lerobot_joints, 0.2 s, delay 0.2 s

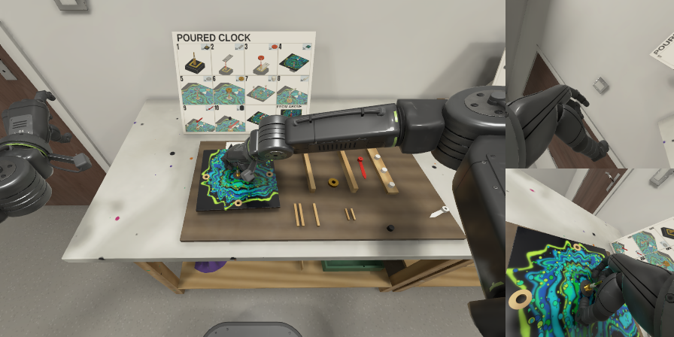R joints 94 25 -108 105 64 -43 43, 491 40 40, -1 0 -100, 63 77 -1, 23, tips 13 14 91, 14 64 91, 5 36 61, -8 35 52, -18 34 47. L joints 111 95 -123 135 -16 -61 99, 506 406 216, 77 27 -57, -54 -20 -82, 45, tips 13 0 102, 13 -79 103, 5 -37 62, -8 -34 55, -18 -33 51. Torso joints 683. Base. Head 0 50. Camera 130 2 498, 64 0 -77, 0 -100 0
{"right_j1.pos": 93.7, "right_j2.pos": 24.7, "right_j3.pos": -108.0, "right_j4.pos": 105.0, "right_j5.pos": 63.6, "right_j6.pos": -42.9, "right_j7.pos": 43.2, "right_grip.pos": 29, "right_thumb_x.pos": 13.2, "right_thumb_y.pos": 14.4, "right_thumb_z.pos": 90.6, "right_index_x.pos": 13.6, "right_index_y.pos": 64.1, "right_index_z.pos": 91.1, "right_middle_x.pos": 5.2, "right_middle_y.pos": 36.3, "right_middle_z.pos": 61.1, "right_ring_x.pos": -8.4, "right_ring_y.pos": 34.5, "right_ring_z.pos": 52.0, "right_little_x.pos": -18.5, "right_little_y.pos": 33.6, "right_little_z.pos": 47.0, "left_j1.pos": 111.4, "left_j2.pos": 94.7, "left_j3.pos": -122.6, "left_j4.pos": 134.9, "left_j5.pos": -15.5, "left_j6.pos": -61.5, "left_j7.pos": 99.1, "left_grip.pos": 56, "left_thumb_x.pos": 12.9, "left_thumb_y.pos": 0.1, "left_thumb_z.pos": 101.7, "left_index_x.pos": 13.1, "left_index_y.pos": -78.7, "left_index_z.pos": 102.9, "left_middle_x.pos": 5.2, "left_middle_y.pos": -36.6, "left_middle_z.pos": 62.2, "left_ring_x.pos": -8.2, "left_ring_y.pos": -33.9, "left_ring_z.pos": 55.4, "left_little_x.pos": -18.2, "left_little_y.pos": -33.0, "left_little_z.pos": 50.6, "t1.pos": 682.6, "forward.pos": 0.0, "left.pos": 0.0, "turn_left.pos": 0.0, "pan.pos": 0.0, "tilt.pos": 50.0}

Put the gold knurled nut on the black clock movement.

{"right_j1.pos": 95.8, "right_j2.pos": 25.3, "right_j3.pos": -106.8, "right_j4.pos": 106.0, "right_j5.pos": 66.6, "right_j6.pos": -44.3, "right_j7.pos": 42.1, "right_grip.pos": 29, "right_thumb_x.pos": 13.4, "right_thumb_y.pos": 14.3, "right_thumb_z.pos": 90.5, "right_index_x.pos": 13.5, "right_index_y.pos": 64.3, "right_index_z.pos": 91.0, "right_middle_x.pos": 5.2, "right_middle_y.pos": 36.4, "right_middle_z.pos": 62.5, "right_ring_x.pos": -8.4, "right_ring_y.pos": 34.4, "right_ring_z.pos": 54.3, "right_little_x.pos": -18.5, "right_little_y.pos": 33.6, "right_little_z.pos": 48.0, "left_j1.pos": 111.4, "left_j2.pos": 94.7, "left_j3.pos": -122.7, "left_j4.pos": 134.9, "left_j5.pos": -15.5, "left_j6.pos": -61.5, "left_j7.pos": 99.1, "left_grip.pos": 56, "left_thumb_x.pos": 13.5, "left_thumb_y.pos": -0.7, "left_thumb_z.pos": 101.8, "left_index_x.pos": 13.2, "left_index_y.pos": -78.7, "left_index_z.pos": 102.9, "left_middle_x.pos": 5.2, "left_middle_y.pos": -36.4, "left_middle_z.pos": 62.8, "left_ring_x.pos": -8.3, "left_ring_y.pos": -33.7, "left_ring_z.pos": 55.7, "left_little_x.pos": -18.0, "left_little_y.pos": -32.7, "left_little_z.pos": 50.3, "t1.pos": 682.7, "forward.pos": 0.0, "left.pos": -0.1, "turn_left.pos": 0.0, "pan.pos": 0.0, "tilt.pos": 50.0}
